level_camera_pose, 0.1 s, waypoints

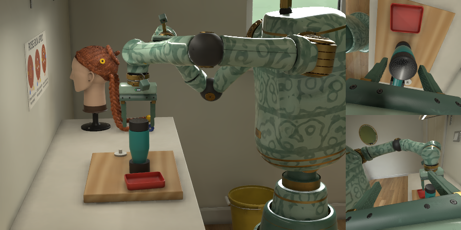R -4 243 1854, 15 7 -99, -99 -7 -15, 110. L -107 440 1644, -1 100 0, -100 -1 -6, 72. Base. Camera 627, 0 25 97, 100 1 0
R499561713515507401401493485110 L473610661499600500400499494072 B500500500

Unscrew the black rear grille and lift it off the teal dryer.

L473610661499600500400499496072
